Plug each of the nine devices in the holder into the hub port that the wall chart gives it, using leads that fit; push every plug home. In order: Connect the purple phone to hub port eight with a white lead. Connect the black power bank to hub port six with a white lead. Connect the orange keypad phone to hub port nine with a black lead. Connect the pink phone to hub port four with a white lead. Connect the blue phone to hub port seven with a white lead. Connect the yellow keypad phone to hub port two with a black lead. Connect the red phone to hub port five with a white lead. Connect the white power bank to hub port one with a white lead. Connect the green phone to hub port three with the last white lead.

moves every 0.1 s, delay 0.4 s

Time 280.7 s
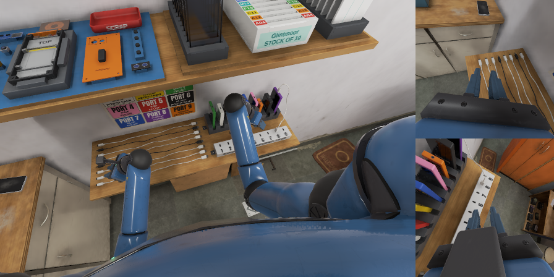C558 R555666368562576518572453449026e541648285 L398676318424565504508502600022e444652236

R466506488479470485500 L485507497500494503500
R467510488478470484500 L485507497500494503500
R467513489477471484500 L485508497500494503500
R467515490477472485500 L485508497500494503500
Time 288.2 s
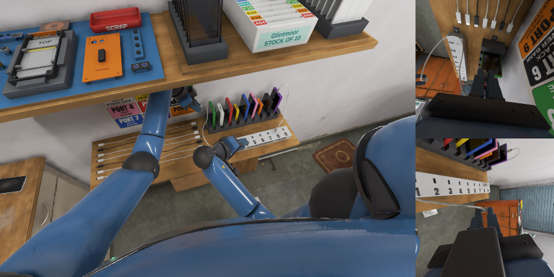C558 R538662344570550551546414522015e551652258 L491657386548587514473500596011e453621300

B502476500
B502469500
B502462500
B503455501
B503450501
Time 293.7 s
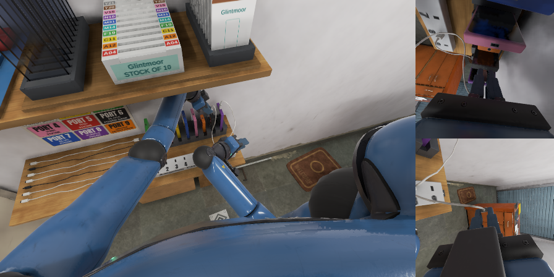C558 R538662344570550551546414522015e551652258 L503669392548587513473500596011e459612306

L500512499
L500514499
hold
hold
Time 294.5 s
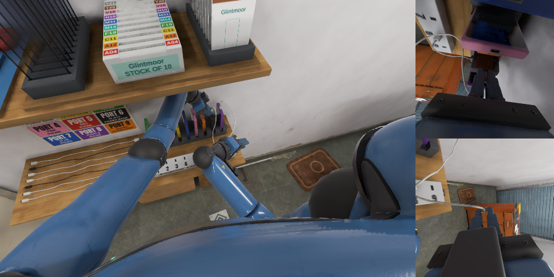C558 R538662345570550551546414522015e551652259 L503671393548586514473499596011e459612307

L500501500
L500499500
hold
hold
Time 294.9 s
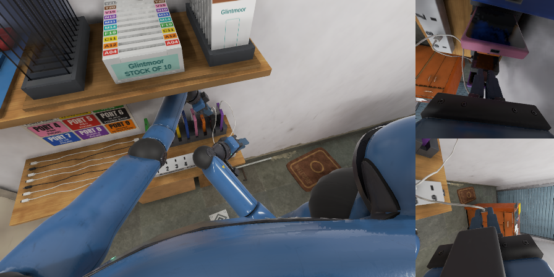C558 R538662345570550551546414522015e551652259 L503671392548587514473499596011e459612306

hold
L500498500
L498495499
L495490498
L492483497
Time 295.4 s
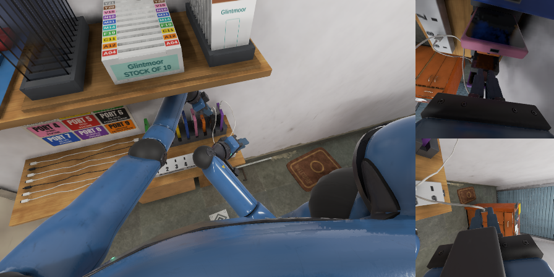C558 R538662344570550551546414522015e551652258 L503671392548587513473500596011e459612306

L488476495
R502500501501502501500 L480474490500501502500
R506500502503505503500 L473474485500502506500
R513499505506510506500 L466483472500505513500
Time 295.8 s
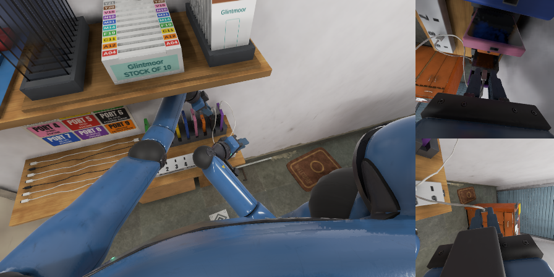C558 R538662344570550551546414522015e551652258 L501667391548587513473500596021e458614305

R519499507509514509500 L460492460500507520500
R522500509511517511500 L458498456505507522500
R524500509511519512500 L459501457510507523500
R525500509512519512500 L458504457513507524500
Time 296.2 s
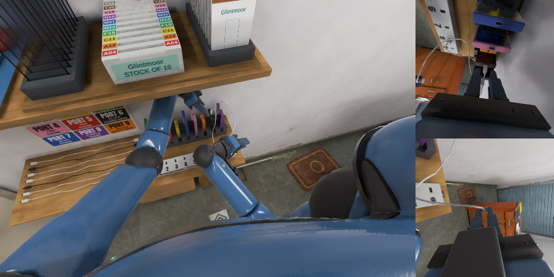C558 R540662345571551549550415516015e550652259 L491656386542590513476497597021e455621300

R525500510513520512500 L457505458513508525500
R525500511513521513500 L455507459508508526500
R526500512513522514500 L453508460503508527500
R528501513514523514500 L452510461499507527500
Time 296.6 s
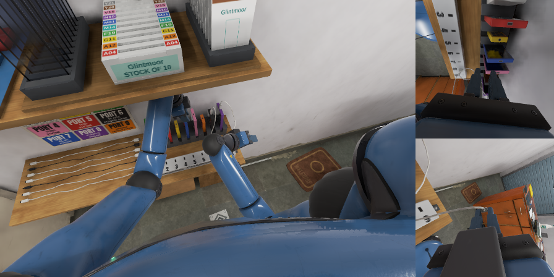C558 R551662349573557537565425487015e547652262 L473655367511597521489480597021e453637281

R528501514514523515500 L452512462495505526500
R528500514515524515500 L451514462491503523500
R529500514515525515500 L451515463489501521500
R528501514514523515500 L453514464489500518500
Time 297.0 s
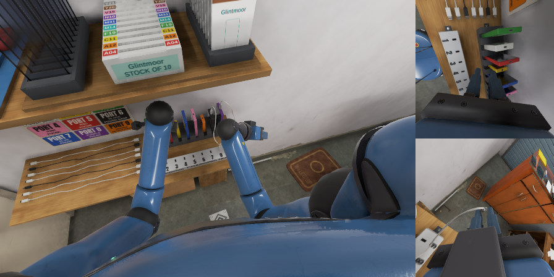C558 R563662355571565526568445451015e545651270 L452658349478592533511469594021e451647261

R526500513514522514500 L456513467490500516500
R521500511512519512500 L463511473493502514500
R517500509509515509500 L471508479497503512500
R512499506506510506500 L480505486500502509500
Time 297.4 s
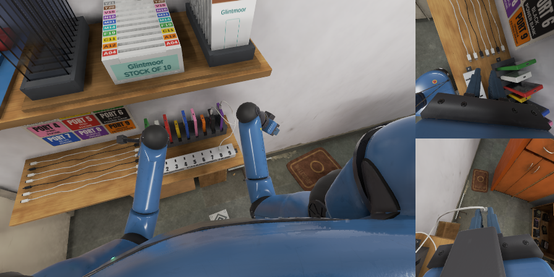C558 R576663361562577516552475418015e547650280 L431664333450583523522487597021e447651247

R507500503504505504500 L488504492500502505500
R503500501502502501500 L495502496
L498500499500500501500
hold
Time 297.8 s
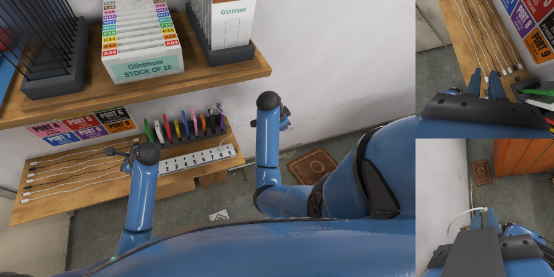C558 R585663366553584514530497405015e550648286 L416668322435574518526499597021e445652235

hold
hold
hold
R499500500
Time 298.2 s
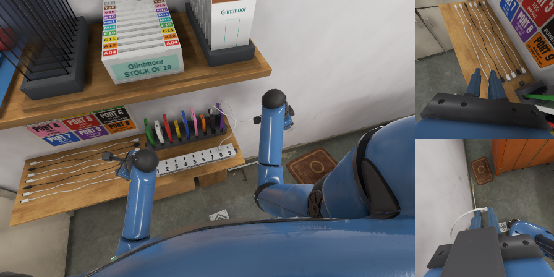C558 R586663366552584514527500404015e550648286 L413669320433572519527500596021e444652234

hold
R499499500
hold
hold
hold
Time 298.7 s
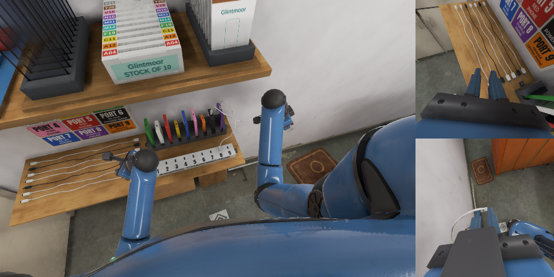C558 R585663366552584514527500404015e550648286 L413669320433572519527500596021e444652234

R500500499 B500502500
B501509500
B502518500
R497498500500500500500 B503526500
B503534500
B504542500
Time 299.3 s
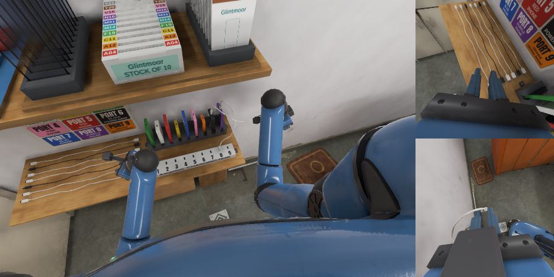C558 R585663366552585514527500404015e548648286 L413669320433572519527500596021e443652233

B505549500
B506554499
B506557499
B506560500
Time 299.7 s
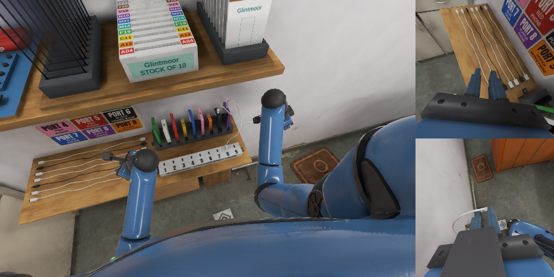C558 R585663366551585514527500404015e546648286 L413669320433572519527500596021e441652233

B507562500
B507563499
B506561499
B506558500
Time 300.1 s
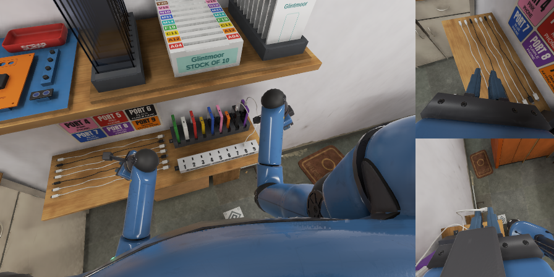C558 R585663366551585514527500404015e546648286 L413669320433572519527500596021e441652233

B506554500
R502501500 B505549500
B504543500
B504537499
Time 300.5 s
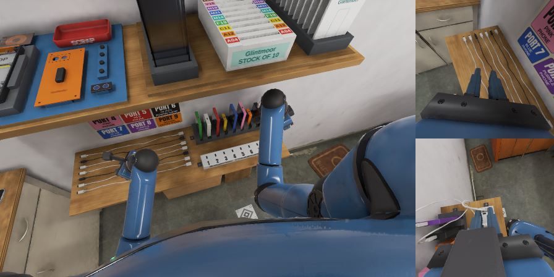C558 R586663366552584514527500404015e547648286 L414669320433572519527500596021e442652233

B503529499
B502519500
B501511500
hold
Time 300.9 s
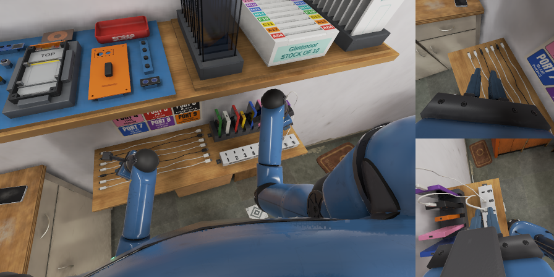C558 R586663366552584514527500404015e549648286 L414669320433572519527500596021e443652234

hold
hold
hold
hold
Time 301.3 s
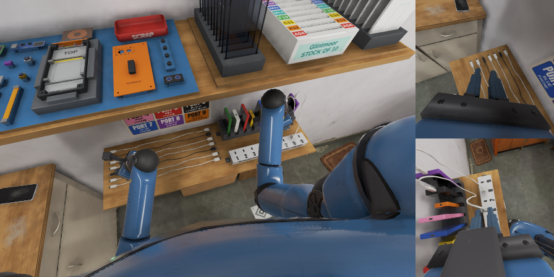C558 R586663366552584514527500404015e551648286 L414669321433572519527500596021e446652234

hold
hold
hold
hold
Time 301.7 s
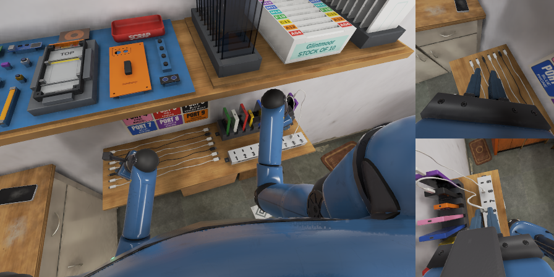C558 R585663366551585514527500404015e549648286 L413669320433572519527500596021e444652234

hold
hold
hold
hold
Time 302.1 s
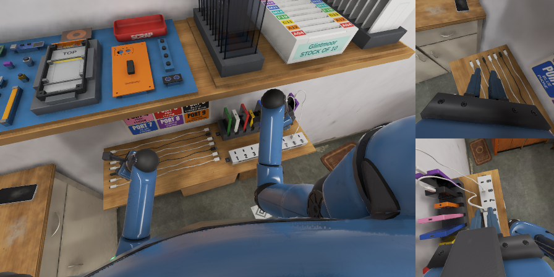C558 R585663366551585514527500404015e550648286 L414669320433572519527500596021e445652234

R499503500
R499509500
R499517500
R499523501
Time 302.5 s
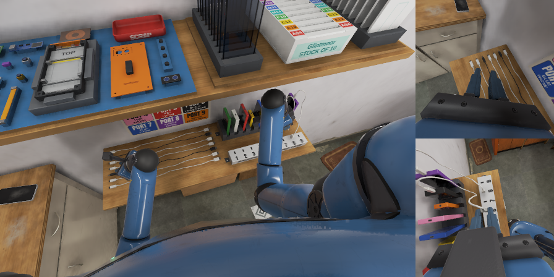C558 R585663366551585514527500404015e550648286 L414669320433572519527500596021e444652234

R498527501
R498528500
R499528500
R500528500
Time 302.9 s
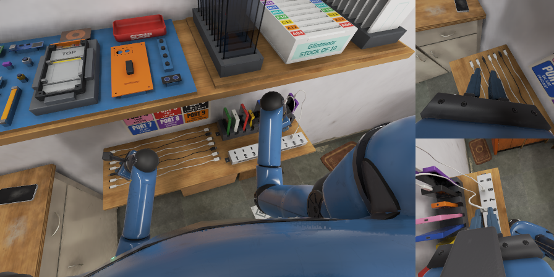C558 R585669366551585514527499404015e549649284 L413669320433572519527500596021e444652234

R500526499
R500524499
R500518500
R500510500
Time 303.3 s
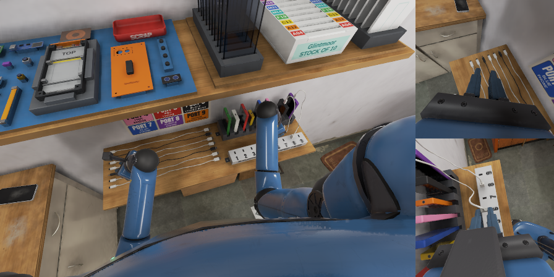C558 R584682367552585514527499404015e549650280 L414669320433572519527500596021e444652234

R500504500
hold
hold
R500503499500499499500
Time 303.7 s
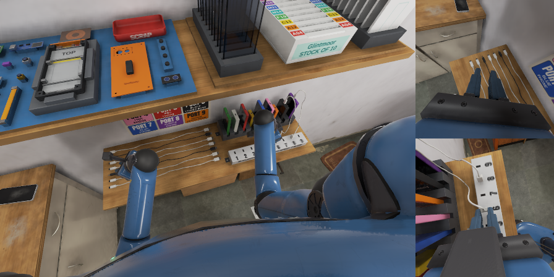C558 R584691367552585514527500404015e549650279 L413669320433572519527500596021e444652234

R501506499500499498500
R501507500
R500506500
R500506500
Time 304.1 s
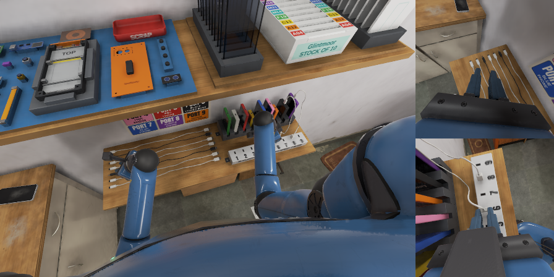C558 R584692367552585514527500404015e549650279 L413669320433572519527500596021e444652234

R500507500
R500508500500500500500
R501511500
R501512500
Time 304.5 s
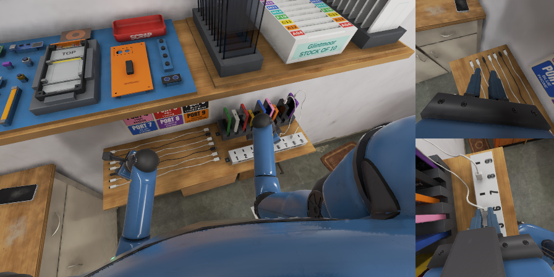C558 R585695367553584515528499404015e549650278 L413669320433572519527500596021e444652234

R501513500
hold
R501510500
hold
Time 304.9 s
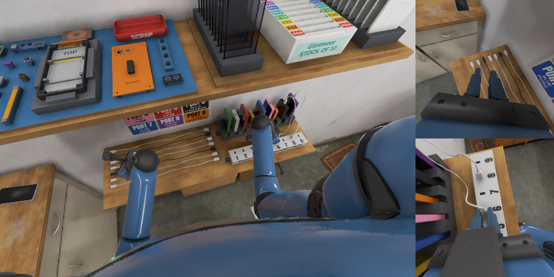C558 R585697367554583515528500404015e549650279 L414669321433572519527499596021e445652235

hold
R501506500
R500503500499500502511
R500502500
R500500500
hold
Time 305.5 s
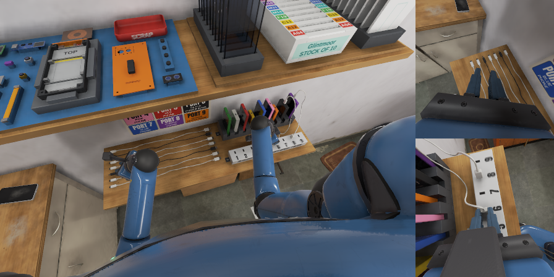C558 R585697368555582515528500404015e549650279 L414669321433572519527499596021e445652235

R499498499
hold
hold
R498495500
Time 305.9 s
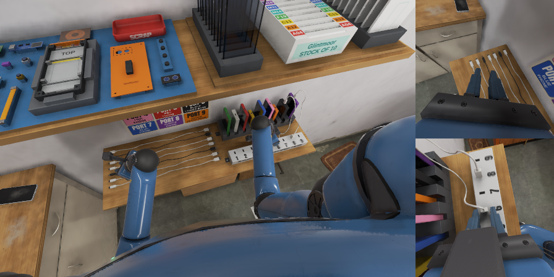C558 R585697366553583515527499404026e549650278 L413669320433572519527500596021e444652233

R496489499
R493481497 L499501500
R489473495 L497502500500499501500
R485465493499499500500 L493504500500496502500
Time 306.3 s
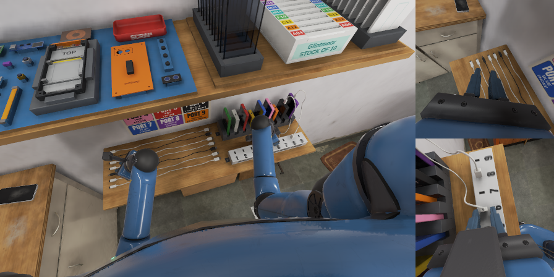C558 R584697366553583515527499404026e549650278 L414669321433572519527500596021e444652234

R481460490497497499500 L490506501500495502500
R474462485489488496500 L487509502500494503500
R469467482480477493500 L485510502500492504500
R469475483479470490500 L486509502500493504500
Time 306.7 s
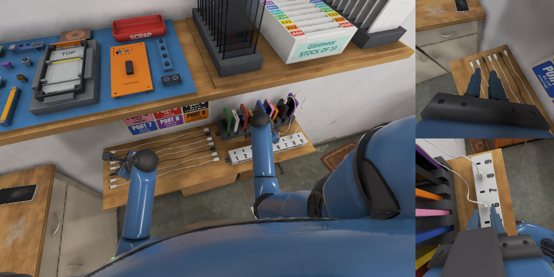C558 R580687365553583515528499404026e548651277 L412670321432571518526500597021e444652234

R472483485482466488500 L488508502500494504500
R474488486483465487500 L489507501500494503500
R474490487483466485500 L489506500500495503500
R474492489483467484500 L490506501500495503500
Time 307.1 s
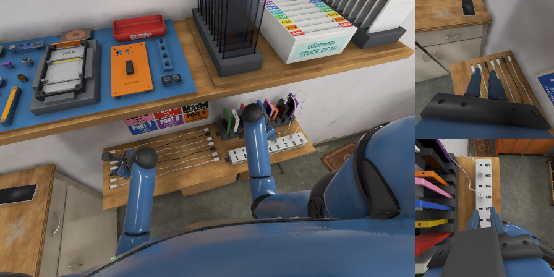C558 R568671358556582512550479416026e545651276 L406674321427568510515501599021e444652238

R473494490482467484500 L491506501501495502500
R471497492481468484500 L491507501500495502500
R469500493480469483500 L490507501500495503500
R468502494480470482500 L490506502500495503500
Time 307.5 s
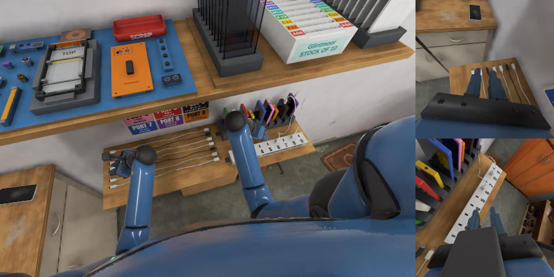C558 R556665352563574524576447461026e545652268 L401677322423564504507502600021e444651241

R467504495479470482500 L490506501500495502500
R465507496478470482500 L491507501500495502500
R463510497478471482500 L491507501500496503500
R462513499477472482500 L490506501500495503500
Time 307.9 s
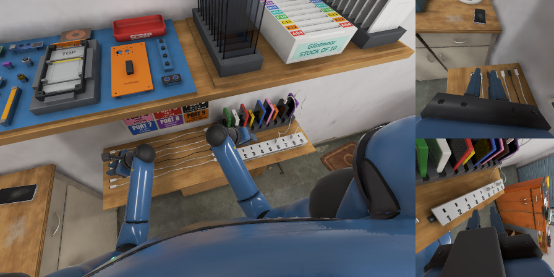C558 R543664349567565536564425517026e545652265 L397680323420561498499502600021e444651245

R463515501476473482503 L489507501500494503506
R466519505474476482500 L488508502500494503500
R471523510472479481500 L488509502500494503500
R479528518470485482500 L488509502500494503500
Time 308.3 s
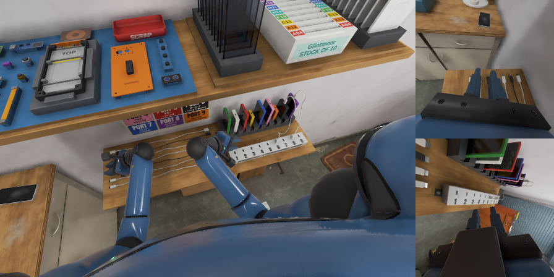C558 R527668347566560545523426564026e542652267 L393683323418557492491502600021e443650249

R486533523470491483500 L488510502500494503500
R492532521475498486500 L492512504500495503500
R495530516481502489500 L496515505500496502500
R496529510489502493500 L501517505
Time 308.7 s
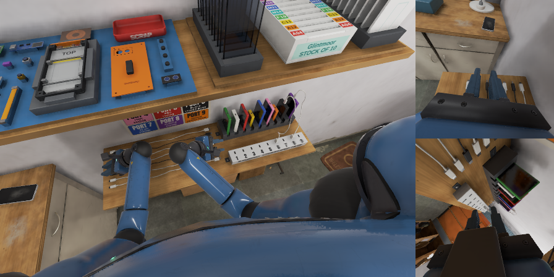C558 R513677351568559543478460589029e531649276 L387687324417553484481501598027e442649255

R496528506496500498500 L505519506
R496522503499500500500 L506517505
R497515501 L504511503501500500500
R498508501 L502506502
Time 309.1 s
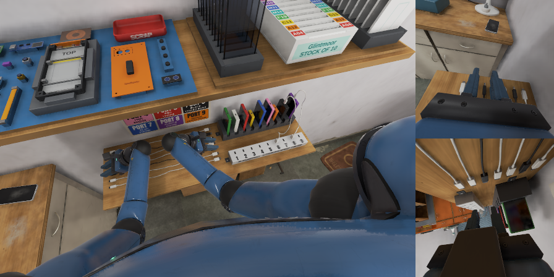C558 R509691359579556524472498596029e518641291 L384693325416550477474500597027e441647261

L501501501500500500500
L500499500
hold
R500500499500500501494 L500500499500500500492
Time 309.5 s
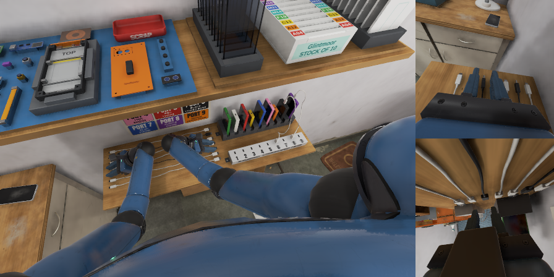C558 R508700361580555523473500596029e513638295 L386700328416550478474500597027e441646265

R500501500 L500502500
R500503502 L500504500
R500506504 L500506501500499500500
R500508503 L500509501
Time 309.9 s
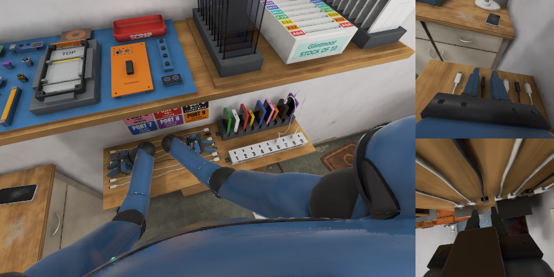C558 R507700361580556523472500596029e514638295 L386700328416550478474500597027e441646265

R499509502 L500510500
R499508501 L500509500500499500500
R500507500 L500507500
R500505500 L500505500
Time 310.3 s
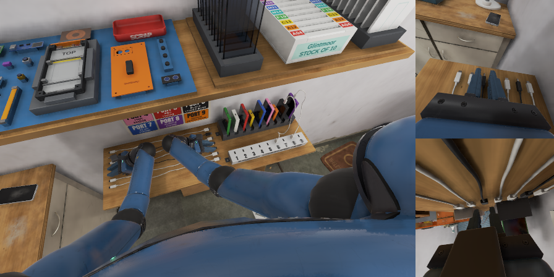C558 R507703362580556523473500596023e512636297 L386702328416550477473500596019e441645267

hold
hold
hold
R500501500499500500477 L500502500500500499481
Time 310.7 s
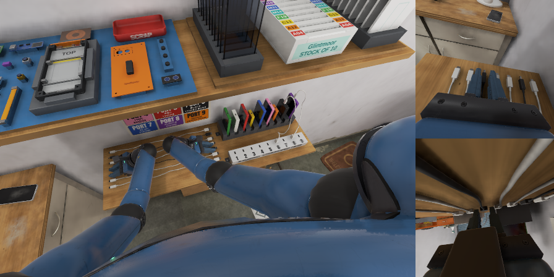C558 R507706362580556523473500596023e510634299 L386706328417550476472500596019e441644270

hold
hold
L500502500
hold
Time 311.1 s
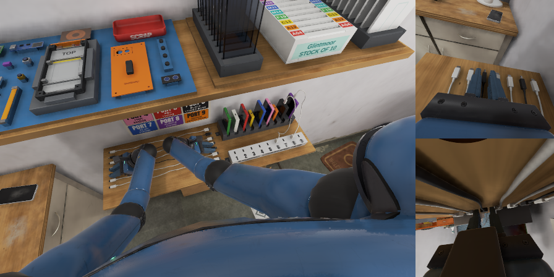C558 R507706362580556523472500596023e509634300 L386706328417550476472500596019e441644270

R501501499500500500500
hold
hold
R500501500
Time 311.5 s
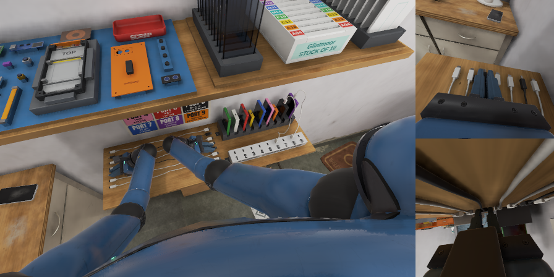C558 R507706363580556523472500596015e509634300 L386706328417550476472500596009e441644270

hold
hold
R500496499 L501497499
R501490498 L504491499
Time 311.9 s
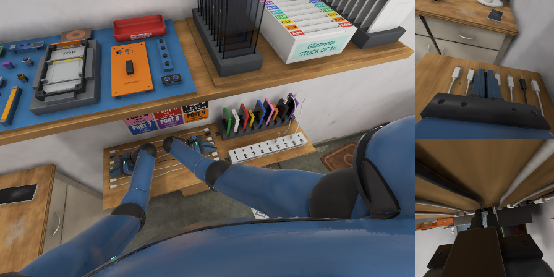C558 R507706362580556523472500596015e509634300 L386706328417550476472500596009e441644270

R504482496502501501500 L509482500502498499500
R508476493505503502500 L517474502506495497500
R514472491510505504500 L528469508512491494500
R518471491515507506500 L537467514517486491500
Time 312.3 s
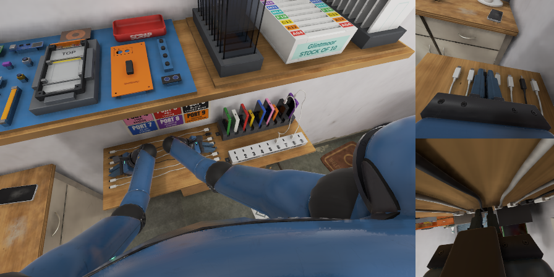C558 R507704361579557523472500596015e512636297 L387704328417550476472500596009e442645268

R521472491518508507500 L542467519521484489500
R522472491519509508500 L545468523524484488500
R523473491519509508500 L547468526528487487500
R524474492519509508500 L547469528532489486500
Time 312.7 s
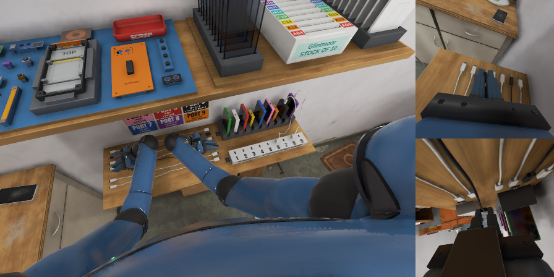C558 R512693358577559526480484597015e522644287 L398691332425562475459487590009e444645267

R526475492519509507500 L549472527532488485500
R528478493518510507500 L551474527528486484500
R530480496518510507500 L553476528524484483500
R532483498517509507500 L554480529520483483500
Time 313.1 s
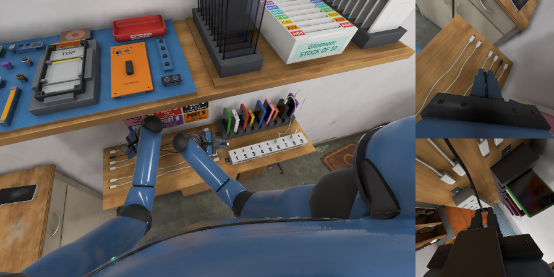C558 R523681354573560533496456590015e534650276 L419677342444582493437463569009e447645268

R533486500516508507500 L555483528515482484500
R534487501516507507500 L556486527511482485500
R536488501516507506500 L556488526508483487500
R537490502515507506500 L556490526507483489500
